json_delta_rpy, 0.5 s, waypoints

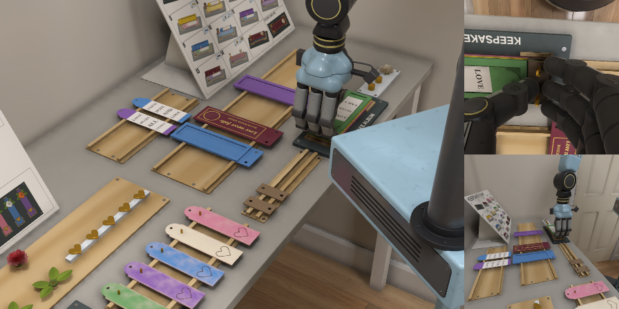R 454 68 48, 0 0 -100, -54 84 0, 3, tips 0 -15 176, 30 11 178, 0 11 178, -30 11 179. Camera -551 719 853, 73 -33 -60, -41 -91 -1

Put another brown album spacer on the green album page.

{"arm": {"position": {"x": 1.6, "y": 0.0, "z": 7.1}, "grip": 0.04, "thumb": {"thumb_x": 0.0, "thumb_y": -0.9, "thumb_z": -0.1}, "index": {"index_x": 0.0, "index_y": 2.2, "index_z": 0.0}, "middle": {"middle_x": 0.0, "middle_y": 2.2, "middle_z": 0.0}, "ring": {"ring_x": 0.0, "ring_y": 2.2, "ring_z": 0.0}}}
